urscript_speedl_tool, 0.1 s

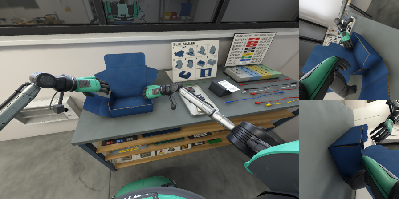R 2 468 491, -22 74 64, -97 -7 -25, 7, tips 15 38 123, 21 59 125, 4 60 125, -12 60 121, -27 60 109. L -262 361 394, -10 85 52, -96 6 -29, 57, tips 15 -13 124, 21 -85 126, 4 -85 125, -12 -91 122, -27 -90 109. Base. Head -12 41. Camera 497, 1 71 70, 100 -2 0

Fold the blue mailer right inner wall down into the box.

speedl(in_tool([0.000, 0.000, 0.000, 0.00, 0.00, 0.00]), a=5) # right
rq_move(255) # right
set_thumb([0.000, 0.000, 0.000]) # right
set_index([0.000, 0.000, 0.000]) # right
set_middle([0.000, 0.000, 0.000]) # right
set_ring([0.000, 0.000, 0.000]) # right
set_little([0.000, 0.000, 0.000]) # right
speedl(in_tool([0.007, 0.156, -0.033, 0.10, 0.65, -0.24]), a=5) # left
rq_move(92) # left
set_thumb([0.000, 0.000, 0.000]) # left
set_index([0.002, 0.013, -0.005]) # left
set_middle([0.000, 0.000, 0.000]) # left
set_ring([0.000, 0.011, 0.000]) # left
set_little([0.000, 0.000, 0.000]) # left
set_base([0.000, 0.000, 0.00])
set_head([0.00, 0.00])
